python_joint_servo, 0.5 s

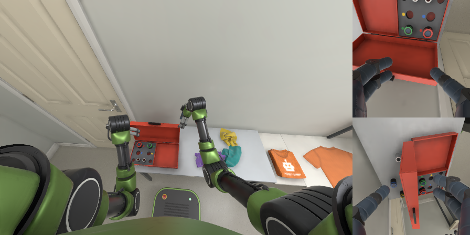R joints -19 19 101 5 -86 -152, 561 12 268, -17 34 -93, -98 -2 18, 68, tips 0 -43 145, 12 42 147, -12 42 146. L joints 10 -4 139 -30 -109 -110, 429 308 301, 31 -15 -94, 2 99 -15, 59, tips 0 39 146, 12 -37 146, -12 -37 146. Torso joints 744. Base. Camera 107 7 941, 59 5 -81, 8 -100 0
right.servo_j([-0.334, 0.340, 1.769, 0.091, -1.508, -2.647])
right.gripper.move(0.068)
right.move_thumb(0.000, -0.043, 0.145)
right.move_index(0.012, 0.042, 0.147)
right.move_middle(-0.012, 0.042, 0.146)
left.servo_j([0.179, -0.075, 2.422, -0.520, -1.907, -1.919])
left.gripper.move(0.059)
left.move_thumb(0.000, 0.039, 0.146)
left.move_index(0.012, -0.037, 0.146)
left.move_middle(-0.012, -0.037, 0.146)
torso.move(0.744)
base.move(0.000, 0.000, 0.000)

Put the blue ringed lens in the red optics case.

right.servo_j([-0.394, 0.324, 1.666, 0.059, -1.388, -2.602])
left.gripper.move(0.060)
left.move_index(0.012, -0.038, 0.147)
left.move_middle(-0.012, -0.037, 0.147)
